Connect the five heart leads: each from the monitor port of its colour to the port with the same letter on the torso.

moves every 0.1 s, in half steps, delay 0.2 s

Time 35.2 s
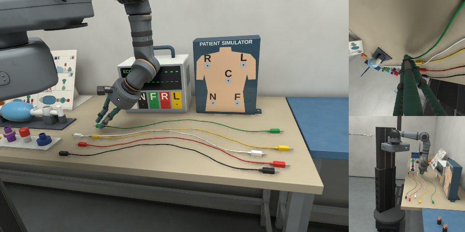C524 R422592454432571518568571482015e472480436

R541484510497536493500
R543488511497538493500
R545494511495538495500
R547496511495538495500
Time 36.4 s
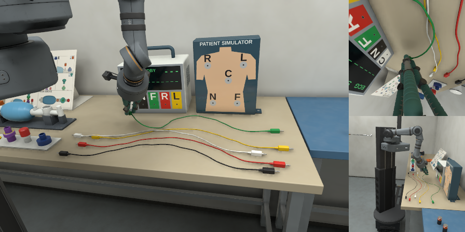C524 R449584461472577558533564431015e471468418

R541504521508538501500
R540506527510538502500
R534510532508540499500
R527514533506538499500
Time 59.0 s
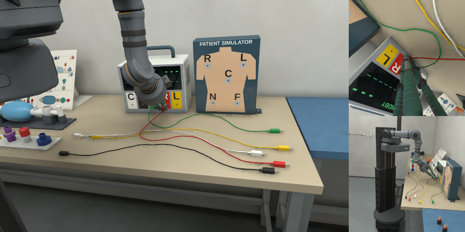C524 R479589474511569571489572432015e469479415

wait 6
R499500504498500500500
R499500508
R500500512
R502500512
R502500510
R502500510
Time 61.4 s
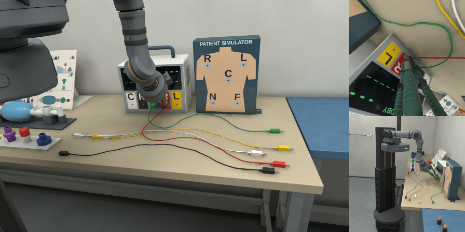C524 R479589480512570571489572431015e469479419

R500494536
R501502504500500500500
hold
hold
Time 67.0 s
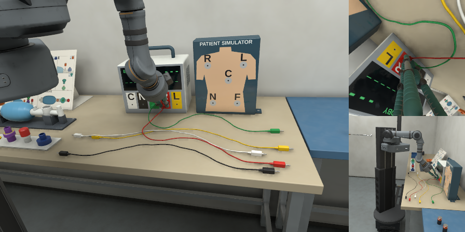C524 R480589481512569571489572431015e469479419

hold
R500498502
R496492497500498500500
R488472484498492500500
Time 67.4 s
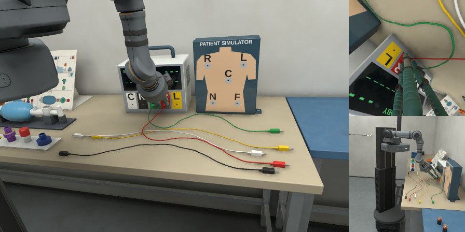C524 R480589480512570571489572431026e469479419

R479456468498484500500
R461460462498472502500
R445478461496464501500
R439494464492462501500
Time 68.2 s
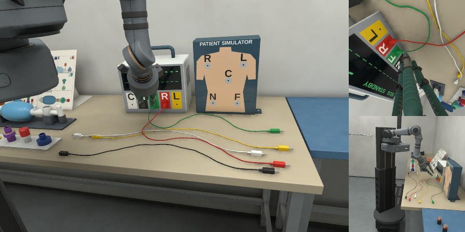C524 R463581468487574566516567427026e472467415

R432508469494462499500
R432508467496460499500
R432508467498460502500
R432508469501460504500
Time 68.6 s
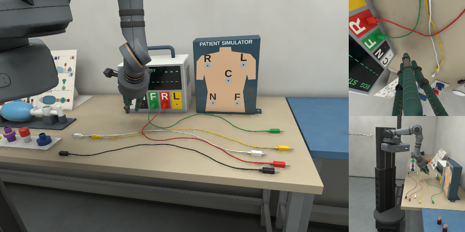C524 R448583461471578556537563432026e470466418

R432508469503462505500
R434508469505462505500
R434506469507462507500
R434508469505462509500
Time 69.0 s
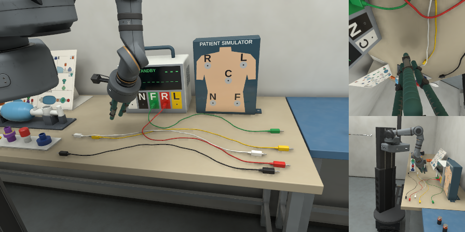C524 R434584454454576546554565446026e469468421

R434510469505462509500
R434512471503462507500
R437514476503464507500
R448518486501470504500
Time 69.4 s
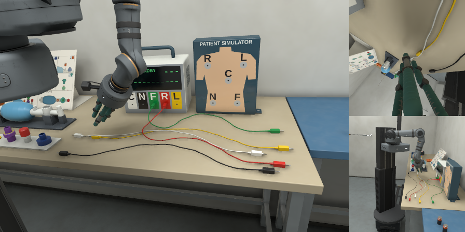C524 R419586447438571534562570465026e467474426

R462520494500478502500
R480514499500488500500
R492506499500496500500
hold
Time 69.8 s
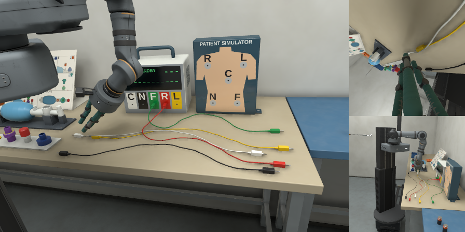C524 R409590445431570521566572479026e461480433

hold
hold
R475512506500498500500
R451524513
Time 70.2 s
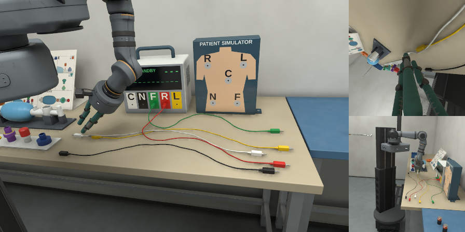C524 R409590445431569520566572480026e461480434

R458528512
R479524505
R494516501
R498512500502500500474
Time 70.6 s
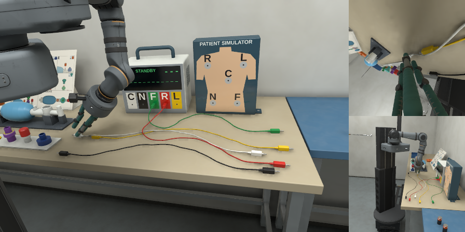C524 R401595447431570519567572480026e454484436

R498508502e497508481
R500506502
R502502500
R500502500
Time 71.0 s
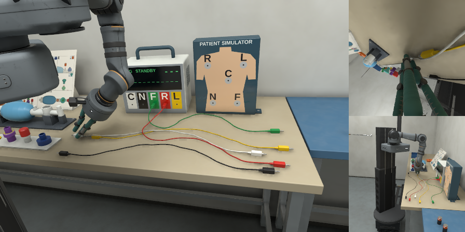C524 R401597447431569520567572481017e453487435

hold
hold
hold
hold
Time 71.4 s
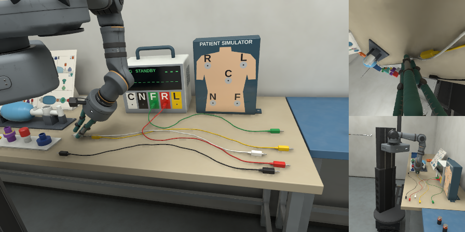C524 R401598447431569520567572481015e453487434

hold
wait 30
R502480502500510500500
R505458505498520498500
R515452510499528496500
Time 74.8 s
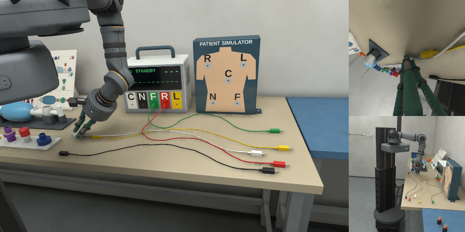C524 R401596447431569522566572479015e452486434

R524458516499534496500
R533468521497538495500
R539478524495538495500
R540486527495538493500
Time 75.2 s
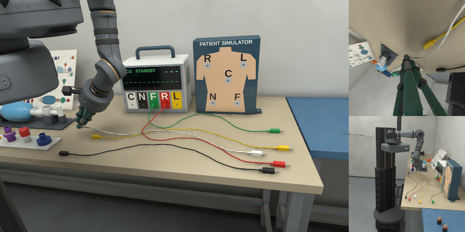C524 R405588449440572534563569465015e450477429

R544490527495538493500
R547494526495538493500
R546498527497538495500
R544498527498538498500
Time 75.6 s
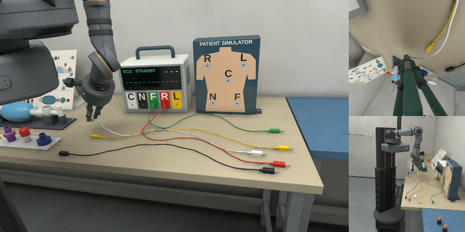C524 R414585455455576547553565445015e448470425

R546498527500540500500
R546498527502540500500
R546498529506538501500
R544498531508538501500
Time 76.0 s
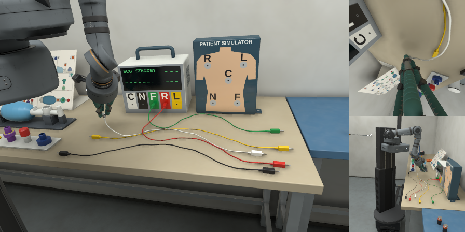C524 R424584461471577556535564431015e446468422

R542500531510538502500
R539504532510538502500e480522501
R537506536510538502500e471524516
R532510541508538499500e462526522
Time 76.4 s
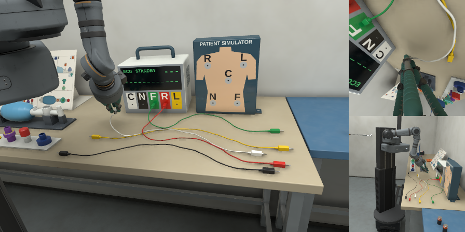C524 R433584468487573567514568428015e444470420

R528516541506538499500e455528527
R518516539504532499500
R511516534502524498500
R505510519
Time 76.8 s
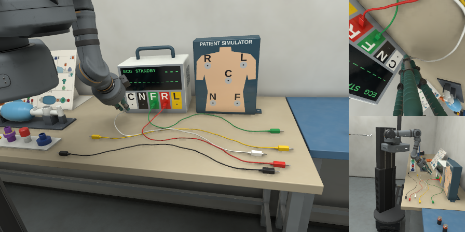C524 R440587476506570571494572431015e437476424

hold
R500500500500500500500
hold
hold
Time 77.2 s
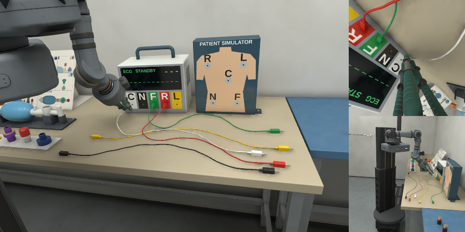C524 R441589480512569571489572432015e433478426

hold
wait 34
R500500502
R503498507500502500500
R504498511
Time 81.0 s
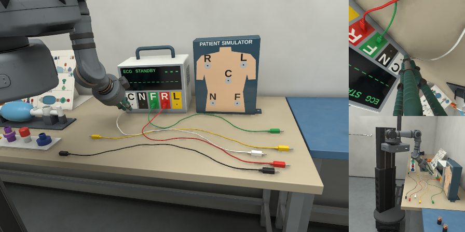C524 R441589480512569571489572432015e433478426

R502500512
R502500512
R502500510
R502500510
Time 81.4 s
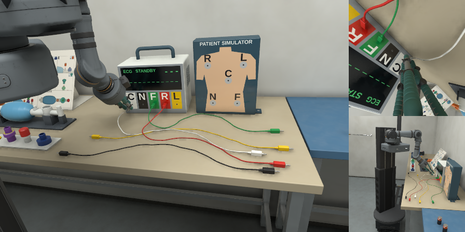C524 R442588482512569571488572432015e434478427

R500500510
R501498508
R500500500
hold
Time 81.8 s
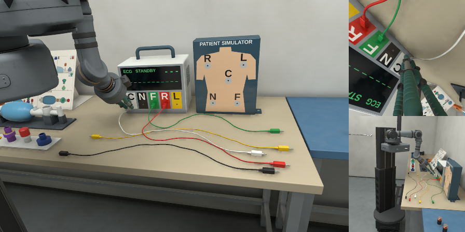C524 R442588484513569571488572432015e434478428

hold
hold
hold
hold
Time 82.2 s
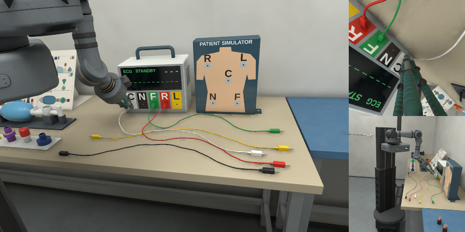C524 R442588484512569571488572432015e434478428

hold
hold
R498498488
R495498477
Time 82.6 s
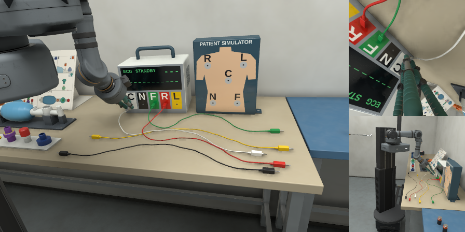C524 R442589484512569571488572432015e434478428

R497500481
hold
hold
R500500502
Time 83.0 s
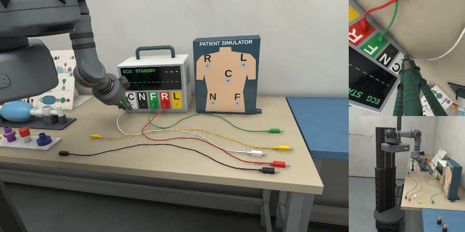C524 R442588480512569571488572432015e433478426

hold
hold
hold
hold
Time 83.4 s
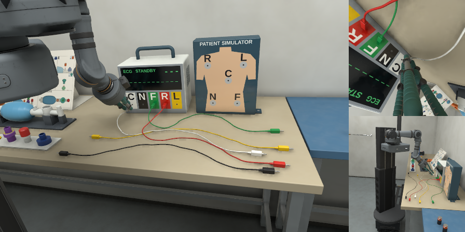C524 R442588480512569571488572432015e433478426

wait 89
R501500504498500500500
R503498509496500501500
R502498510
R502500512
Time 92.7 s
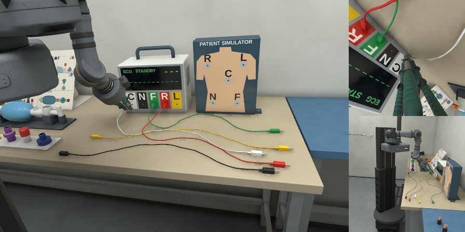C524 R442588481512570571489572431015e433478427

R502500512
R502500510
R500498510
R500498510
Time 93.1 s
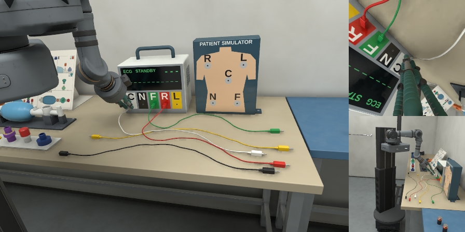C524 R442588483512571570488571430015e435477428

R502498514
R501498516
R501498518504498499500
R499496518
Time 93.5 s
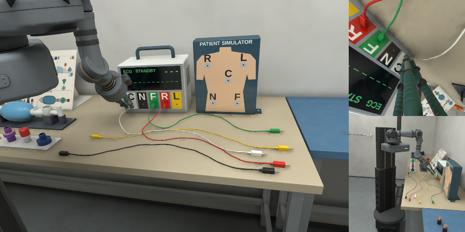C524 R443588485512571569488570430015e435477429

R501496522506500499500
R500496526
R500496526508498499500
R500494526
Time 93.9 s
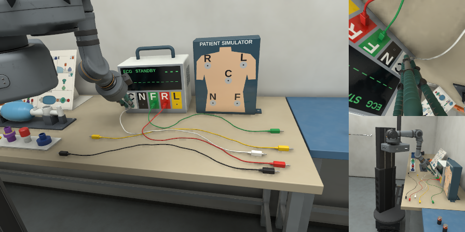C524 R443588486512571570488571430015e435477429

R499494530
R500494536
R500494540
R499504504500500500500
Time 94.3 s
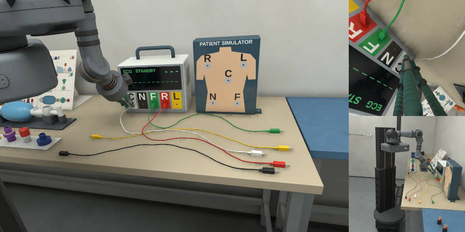C524 R443588487512571570489571430015e436477430

hold
R501504496
hold
hold
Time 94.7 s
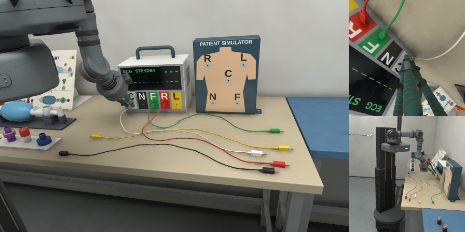C524 R443588488512571570489571430015e435477430

hold
R501502494
R499502492
hold
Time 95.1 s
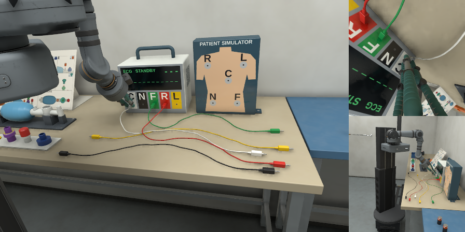C524 R443588488512570570489571430015e436477430

hold
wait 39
R500500498500500500500
hold
hold
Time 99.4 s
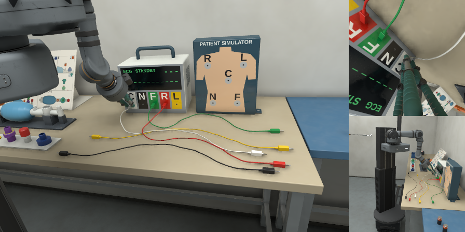C524 R443589488512570570489571431015e435478430

hold
R500500500500500500511
hold
hold
R500498500
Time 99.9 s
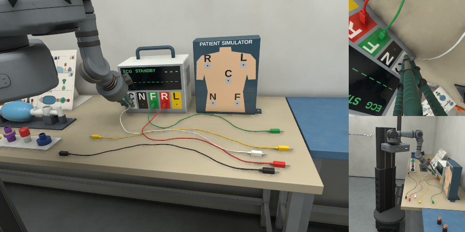C524 R443589488512570570489571431019e435478430

R500496500
R498484486498496500500
R495468469498488500500
R492466462498478502500
